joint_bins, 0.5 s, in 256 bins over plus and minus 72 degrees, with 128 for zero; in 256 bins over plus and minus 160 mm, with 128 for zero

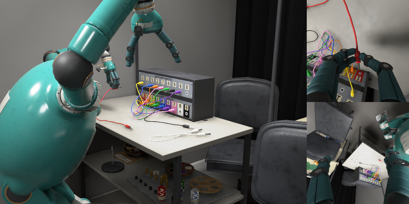R joints 107 129 -28 102 139 -115 -116, 280 -402 392, 25 25 -94, -83 55 -7, 126, tips 0 -75 146, 12 74 147, -12 74 147. L joints 134 136 -98 107 115 -89 -70, 347 516 143, 18 -27 -95, -31 90 -31, 6, tips 0 11 145, 12 -12 146, -12 -11 146. Torso joints 365. Base. Camera -26 -1320 490, 31 92 -23, 95 -32 0

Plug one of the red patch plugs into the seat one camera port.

128 128 127 128 128 128 128 255 128 128 128 128 128 128 128 128 128 133 120 104 103 138 135 105 0 128 132 132 128 125 130 128 125 130 129 128 128 128
